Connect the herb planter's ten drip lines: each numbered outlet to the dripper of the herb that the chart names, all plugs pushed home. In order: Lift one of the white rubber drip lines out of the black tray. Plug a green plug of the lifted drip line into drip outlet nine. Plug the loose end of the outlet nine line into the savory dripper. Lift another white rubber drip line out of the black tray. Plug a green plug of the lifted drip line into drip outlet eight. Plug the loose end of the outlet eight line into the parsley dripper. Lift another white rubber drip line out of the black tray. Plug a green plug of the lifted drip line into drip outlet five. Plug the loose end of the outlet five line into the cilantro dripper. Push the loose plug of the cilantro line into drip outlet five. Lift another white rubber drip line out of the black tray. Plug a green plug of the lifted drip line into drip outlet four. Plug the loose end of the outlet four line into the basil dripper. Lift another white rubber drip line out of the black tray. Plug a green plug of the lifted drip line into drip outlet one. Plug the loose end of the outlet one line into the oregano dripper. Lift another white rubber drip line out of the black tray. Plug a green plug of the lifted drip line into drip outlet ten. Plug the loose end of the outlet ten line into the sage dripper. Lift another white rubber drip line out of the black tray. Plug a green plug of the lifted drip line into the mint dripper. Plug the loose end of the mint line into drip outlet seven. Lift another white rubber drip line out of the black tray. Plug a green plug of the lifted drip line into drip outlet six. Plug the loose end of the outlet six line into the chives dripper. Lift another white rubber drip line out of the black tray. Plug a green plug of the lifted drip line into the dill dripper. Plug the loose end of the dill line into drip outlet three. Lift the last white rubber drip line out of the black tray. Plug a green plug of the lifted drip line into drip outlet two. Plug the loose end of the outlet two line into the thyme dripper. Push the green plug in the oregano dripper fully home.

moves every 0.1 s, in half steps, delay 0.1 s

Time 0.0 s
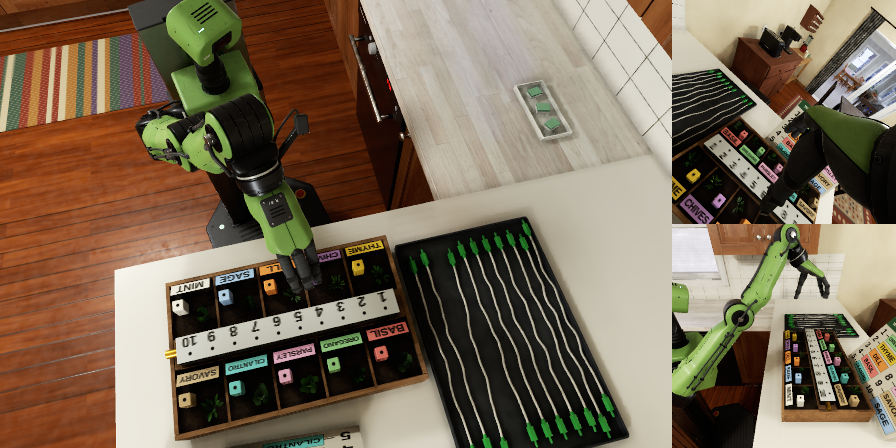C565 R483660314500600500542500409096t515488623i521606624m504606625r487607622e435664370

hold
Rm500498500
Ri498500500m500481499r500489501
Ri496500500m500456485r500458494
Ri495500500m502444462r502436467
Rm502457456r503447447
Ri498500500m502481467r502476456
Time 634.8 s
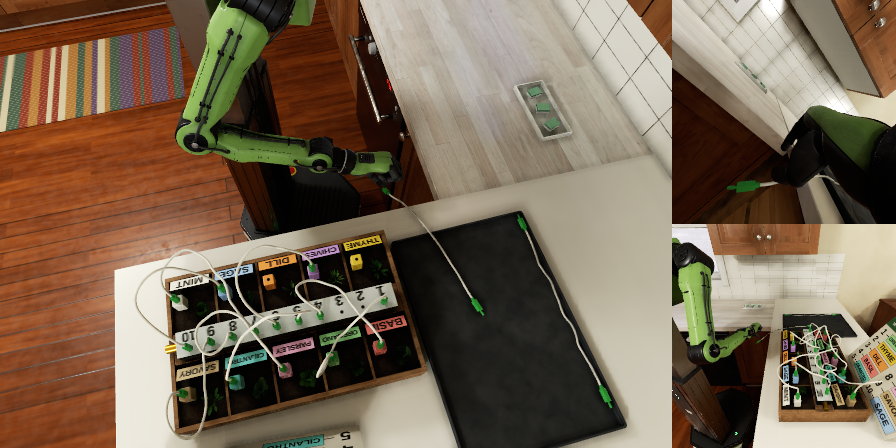C565 R534752400549586483587453512016t515525624i515569625m506543573r490540566e421700405

R524526487493510528500
R524526487493510532500
R520522492493508534500
R516518494495508536500
R512514500497506536500
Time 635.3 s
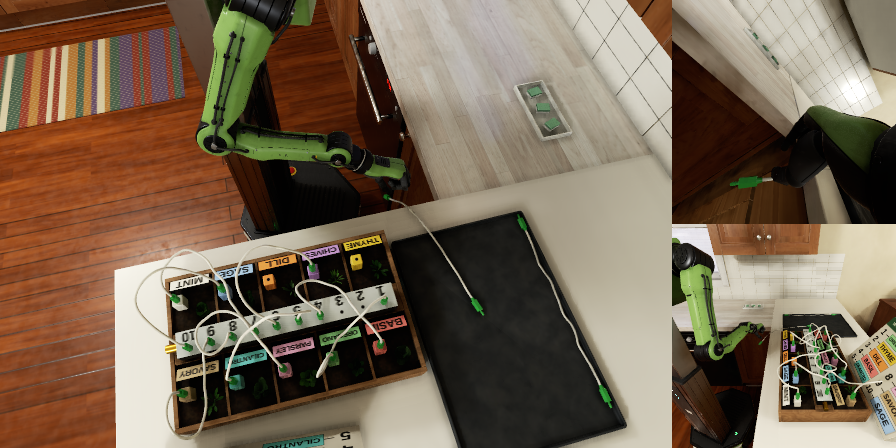C565 R539759397522594475597479507016t515525624i515569625m506543574r490540566e434707409

R508510502499506536500
R506504508501504536500
R504498510501502534500
R500494514503500532500
R498492514503500528500
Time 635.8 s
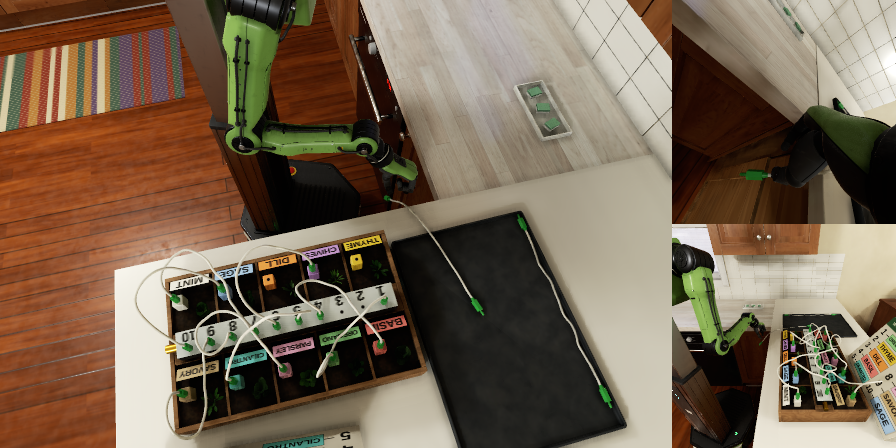C565 R539761398491596475599510503016t515525624i515569625m506543574r490540566e448712413

R498490512502500520500
R498492508502500514500
R498496504
R500498502500500504500
hold
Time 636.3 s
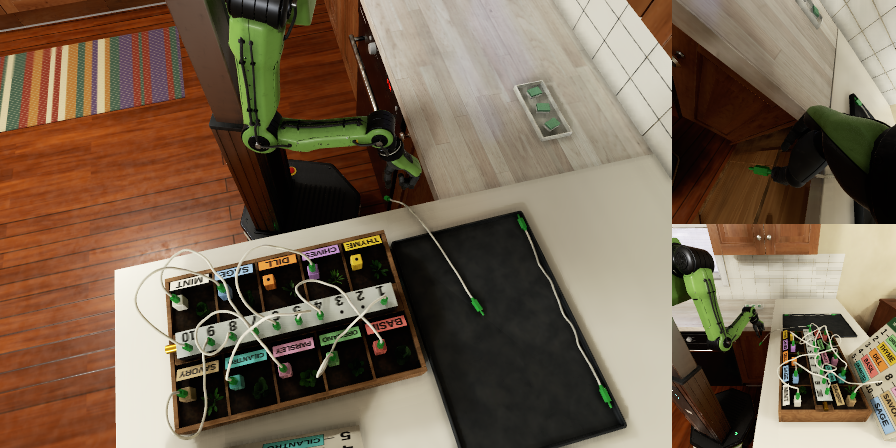C565 R538759401478595477597524504016t515525624i515569625m506543574r490540566e454714415

hold
hold
hold
hold
R496516498500498500500
R490530496498496502500
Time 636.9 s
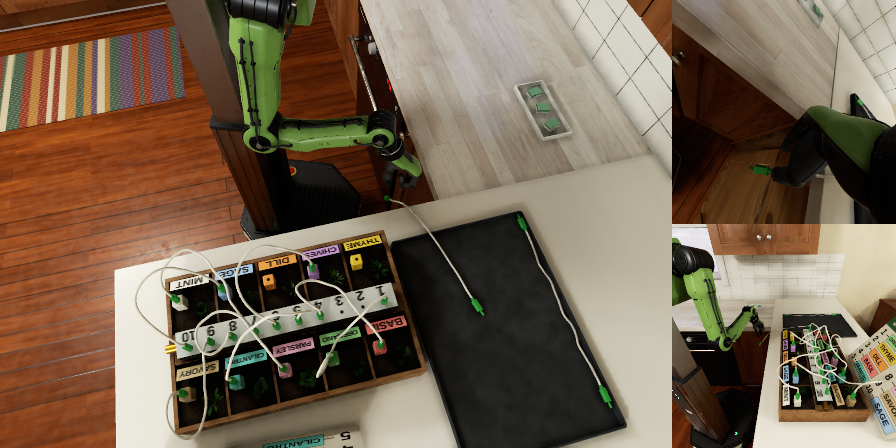C565 R538760401477594476597524504016t515525624i515569625m506543574r490540566e454714415

R486536496498496504500
R486534496498496504500
R488532494
R490530494498498502500
R492526494
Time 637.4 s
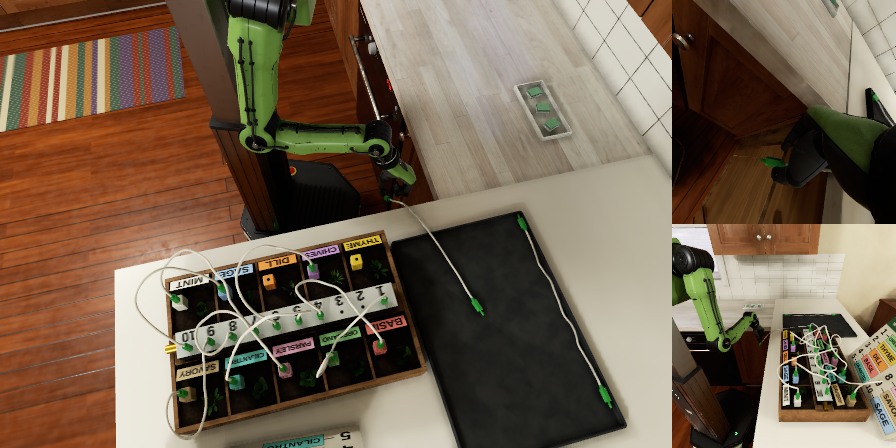C565 R535769399475593474596527507016t515525624i515569625m506543574r490540566e452713415

R494522494
R496512496
hold
hold
hold
hold
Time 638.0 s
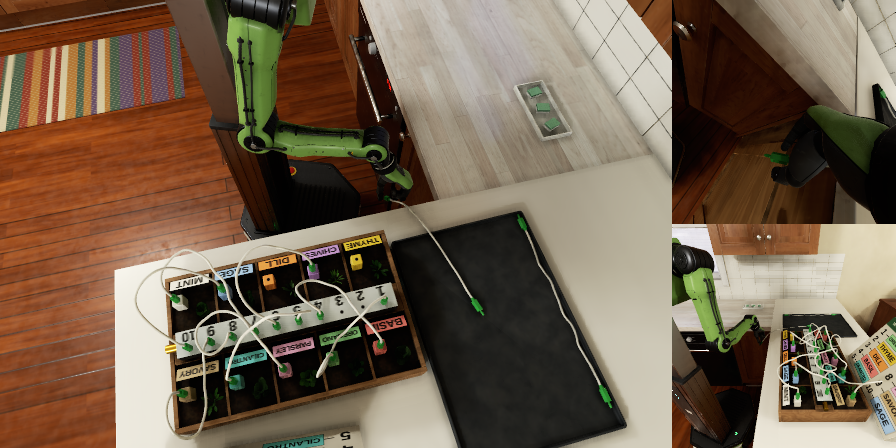C565 R534772398475593474596528507016t515525624i515569625m506543574r490540566e451713414

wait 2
Rt500505500i500495500
R502498498
Ri500495500
Rt500504500i500495500
Rt500503500i500495500
Rt500503500i500495500
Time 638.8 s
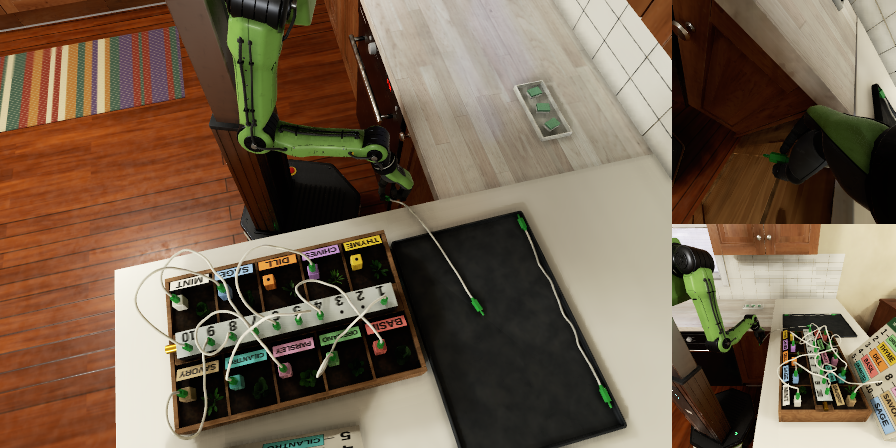C565 R534772398475593474596528507006t515531624i516562626m506543574r490540566e451713414

Rt500504500i501495500
Rt500504500i501495500
R500496500t499500500i500497500
R504472500500500500500t500505498i500493497r500500499
R508444498498500500500t501512496i502487495m500500497r500500497
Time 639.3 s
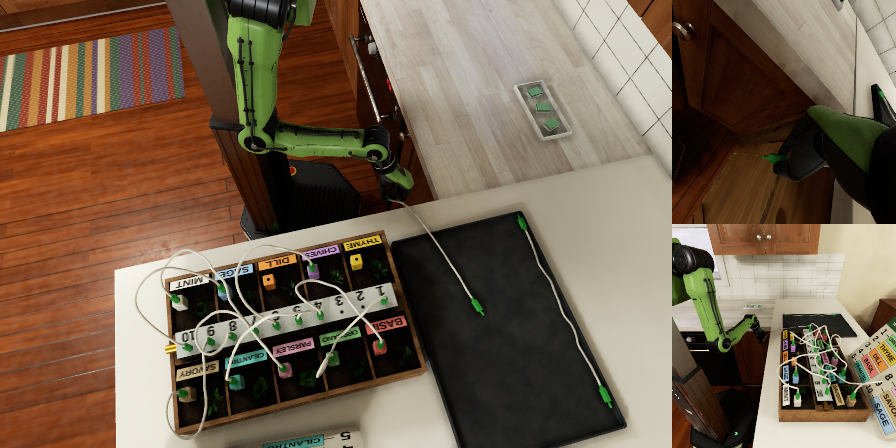C565 R534769398475593474596528507003t515532625i516557626m506543574r490540566e451713414

R508418498t502519493i503483492
R508402498496500498500i503484493m500500497r500500497
R510396498496500492500t503519493m500500497r500500497
R516400496494498482500t503518494i503484494m500500497
R524420495493494472500m500500497r500500497
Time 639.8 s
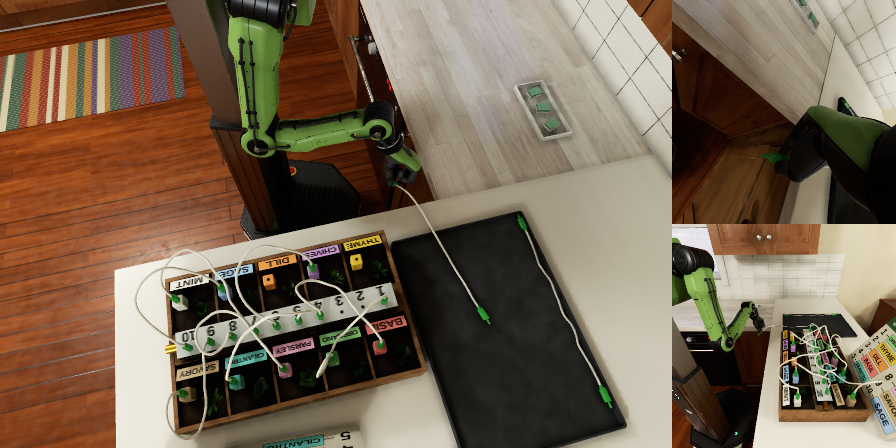C565 R537745397482594470598521506001t515534624i516557625m507544569r490540561e453713411

R532440493491492468500
R536454495493490464500i502483493m500500497r500501497
R538460497493490464500
R536460499493490464500
R534456501493488462500m500500497r500501498
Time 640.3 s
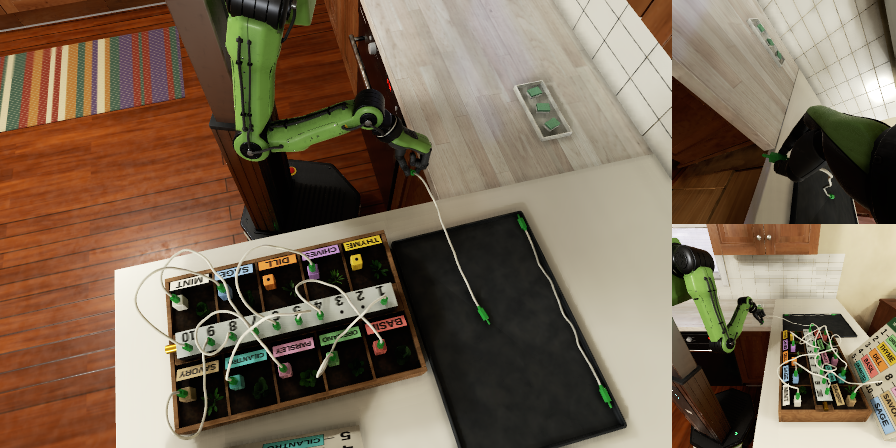C565 R548731396514592463599491514001t515535624i516557625m507544566r490541558e449711407

R530452505493488462500
R526450509495488464500
R526444511495488464500m500501499r500501499
R526442513495488462500
R524440515497488462500
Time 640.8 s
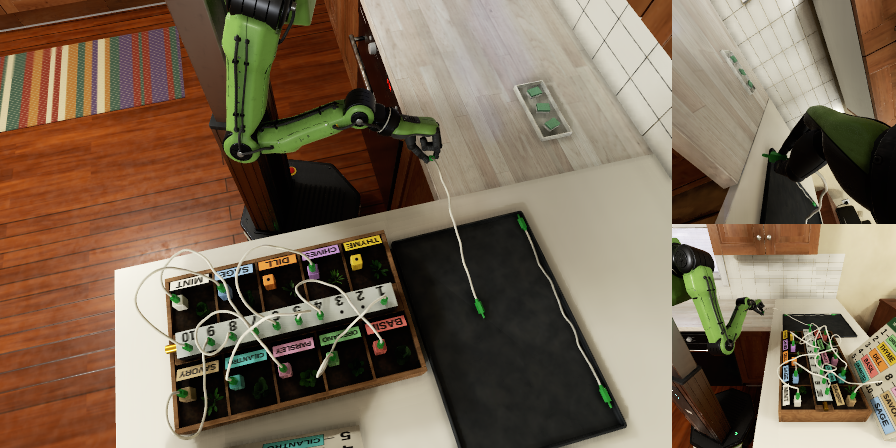C565 R557717398547579462588460526001t515535624i516557625m507545563r490542556e443710405

R520438518497490464500
R520434520497490464500
R518434520497490462500
R516432520497492462500
R514428520497492462500
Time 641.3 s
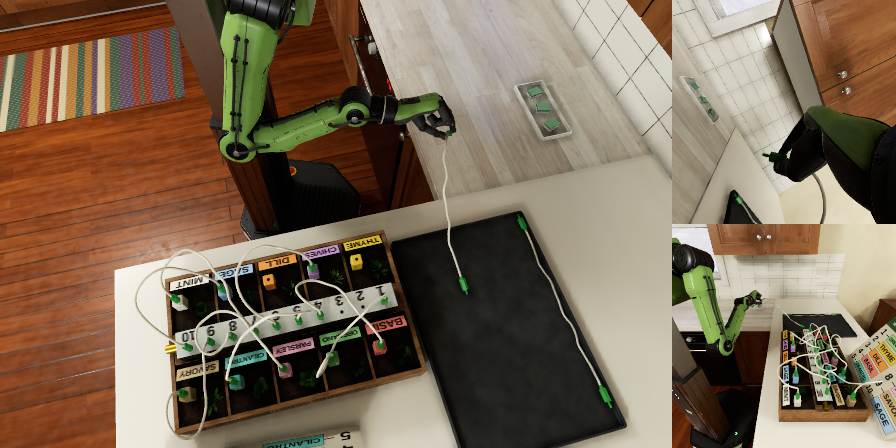C565 R563699403574558465568435534001t516535624i516557625m507545563r490543556e442709406

R514426518497494460500
R510426518497496460500
R508426516497498462500
R504424514499498462500
R500424512499498462500
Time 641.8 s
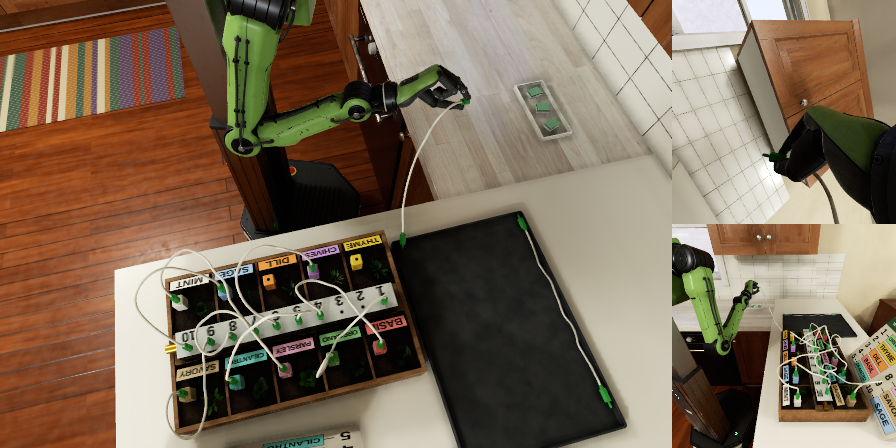C565 R566678408590528467540416538001t516535624i516557625m507545563r490543556e445711412

R496426510497500462500
R488430508497502460500
R478444510499502464500
R458486511499502478500
R444532511
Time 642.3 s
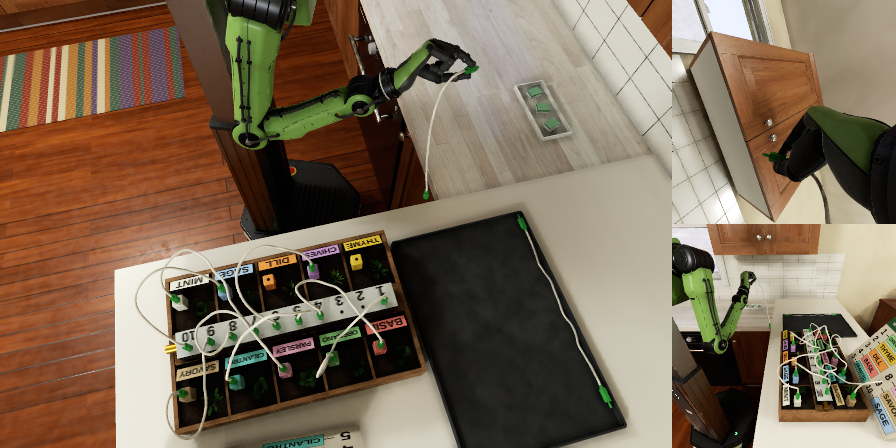C565 R561662410594499465513409539001t516535624i516557625m507545563r490543556e445712419

R442568509500500510500
R448586507501498524500
R452590507501496532500
R452584507503496532500
R456570507503496526500
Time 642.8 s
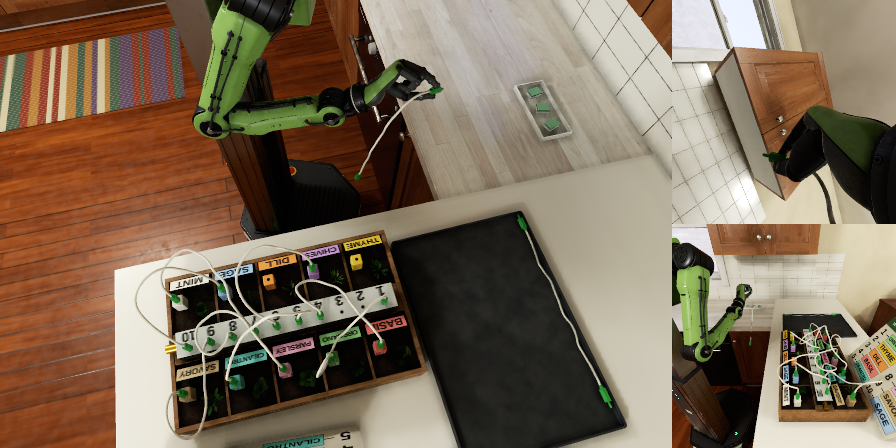C565 R547684413593517467530413539001t516535624i516557625m507545563r490543556e422703420

R462552505500498520500
R478530503500498512500
R492512502500500506500
hold
R502498500
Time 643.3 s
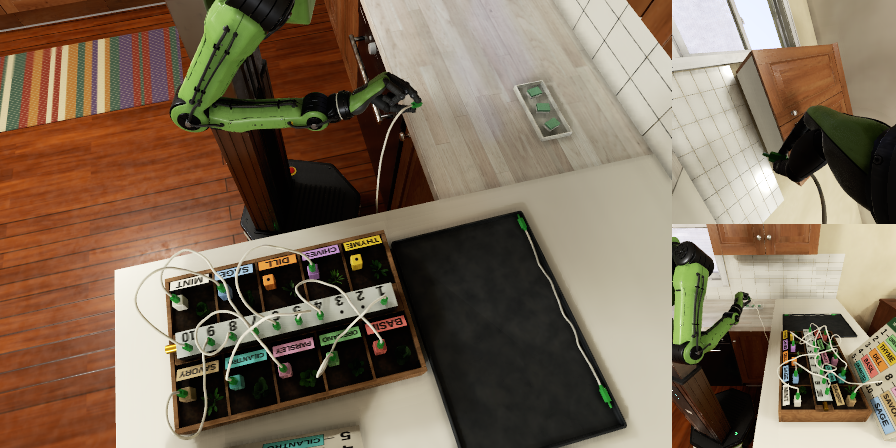C565 R542692414591527468538416538001t516535624i516557625m507545563r490543556e416699420

hold
hold
hold
hold
hold
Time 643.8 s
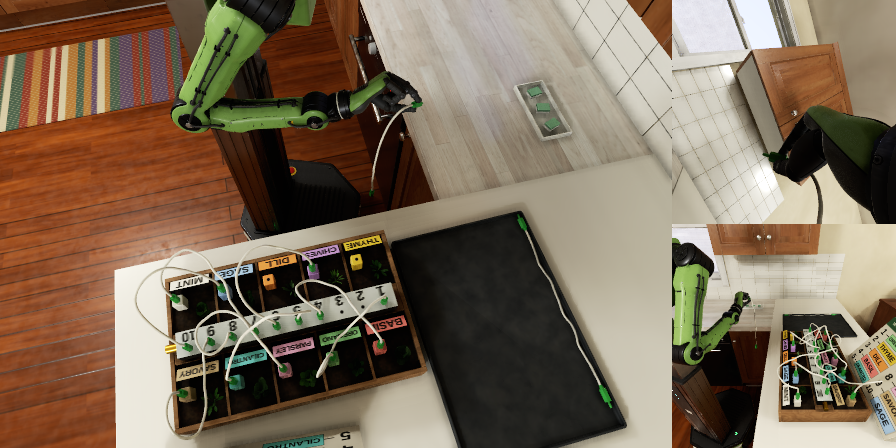C565 R542691414591527468538416538001t516535624i516557625m507545563r490543556e416698420

hold
hold
hold
hold
hold
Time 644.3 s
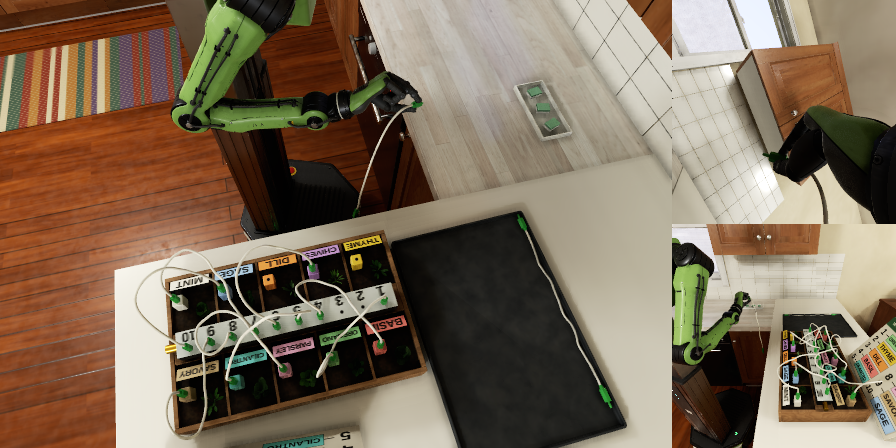C565 R542691414591527468538416538001t516535624i516557625m507545563r490543556e416698420

Rt500517494
hold
hold
hold
hold
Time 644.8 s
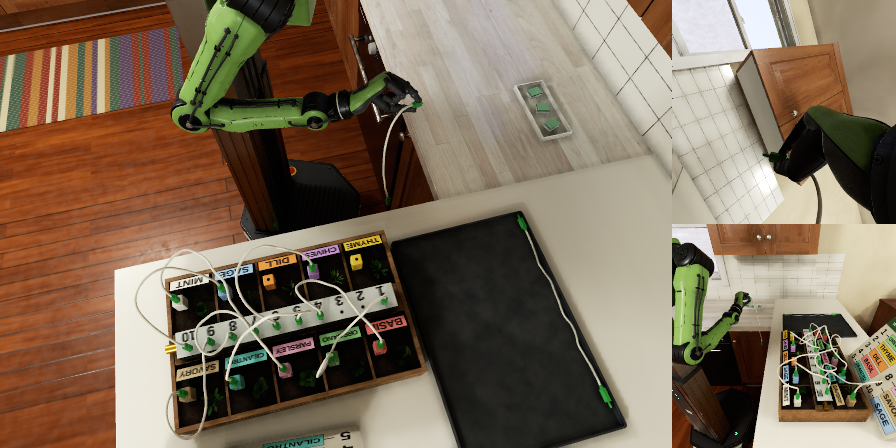C565 R542691414591527468538416538001t515535624i516557625m507545563r490543556e416698420

hold
hold
hold
hold
hold
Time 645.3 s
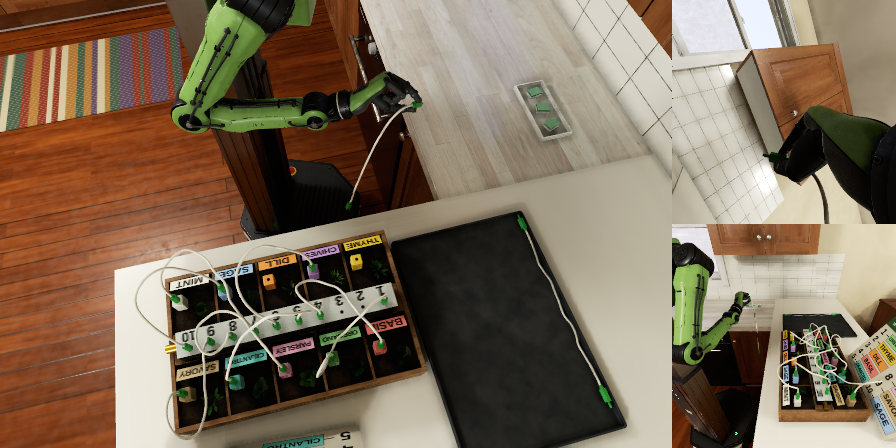C565 R542691414591527468538416538001t515535624i516557625m507545563r490543556e416698420

hold
hold
hold
hold
hold
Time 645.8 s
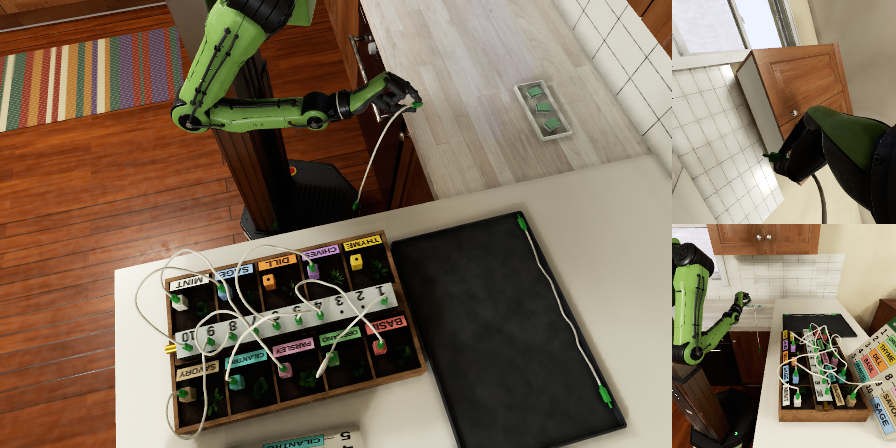C565 R542691414591527468538416538001t515535624i516557625m507545563r490543556e416698420

hold
hold
hold
hold
hold
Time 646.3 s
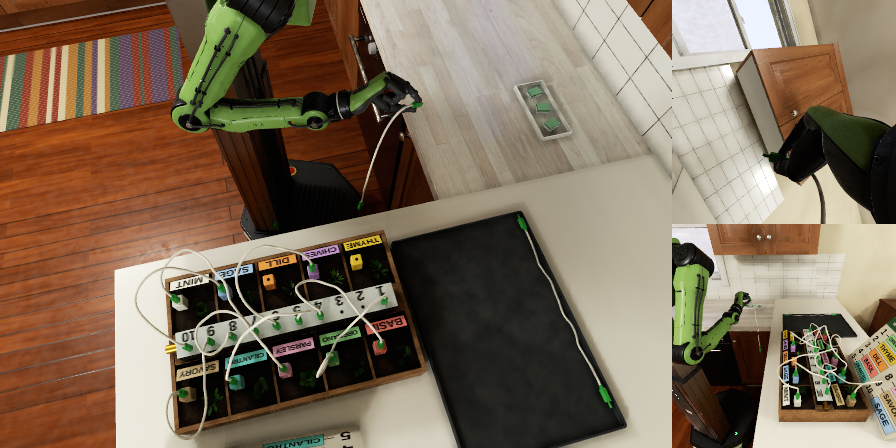C565 R542691414591527468538416538001t515535624i516557625m507545563r490543556e416698420

hold
hold
hold
hold
hold
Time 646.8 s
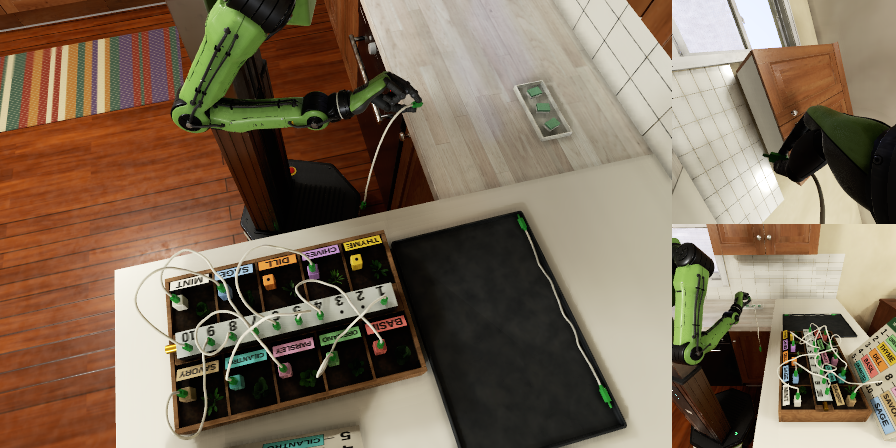C565 R542691414591527468538416538001t515535624i516557625m507545563r490543556e416698420

hold
hold
hold
hold
hold
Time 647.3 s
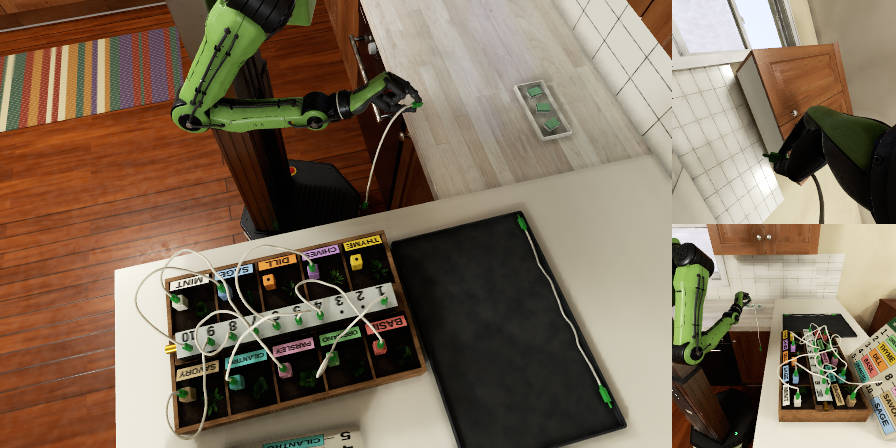C565 R542691414591527468538416538001t515535624i516557625m507545563r490543556e416698420

hold
hold
hold
hold
hold
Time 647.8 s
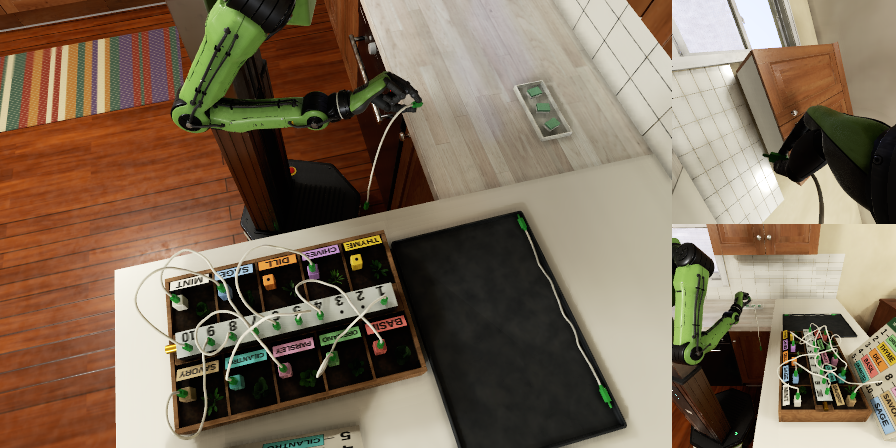C565 R542691414591527468538416538001t515535624i516557625m507545563r490543556e416698420

hold
hold
hold
hold
hold
